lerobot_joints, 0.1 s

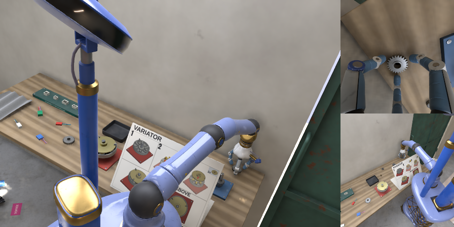R joints -14 72 -9 43 9 66 -144, 689 117 20, 0 -1 -100, -88 47 0, 60, tips 0 -37 147, 33 19 147, -33 19 147. Torso joints 587. Base. Camera -357 -527 1130, 53 61 -59, 80 -58 12
{"j1.pos": -13.8, "j2.pos": 71.6, "j3.pos": -8.7, "j4.pos": 42.6, "j5.pos": 8.6, "j6.pos": 66.3, "j7.pos": -144.5, "grip.pos": 42, "thumb_x.pos": 0.0, "thumb_y.pos": -37.1, "thumb_z.pos": 146.8, "index_x.pos": 33.4, "index_y.pos": 19.2, "index_z.pos": 146.7, "middle_x.pos": -33.2, "middle_y.pos": 18.9, "middle_z.pos": 146.6, "t1.pos": 587.4, "forward.pos": 0.0, "left.pos": 0.0, "turn_left.pos": 0.0}

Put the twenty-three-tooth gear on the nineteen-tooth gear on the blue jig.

{"j1.pos": -13.7, "j2.pos": 72.1, "j3.pos": -8.4, "j4.pos": 42.6, "j5.pos": 8.4, "j6.pos": 65.8, "j7.pos": -145.1, "grip.pos": 36, "thumb_x.pos": 0.0, "thumb_y.pos": -32.1, "thumb_z.pos": 146.8, "index_x.pos": 29.7, "index_y.pos": 17.9, "index_z.pos": 146.7, "middle_x.pos": -29.2, "middle_y.pos": 16.9, "middle_z.pos": 146.6, "t1.pos": 587.4, "forward.pos": 0.0, "left.pos": -0.1, "turn_left.pos": 0.0}
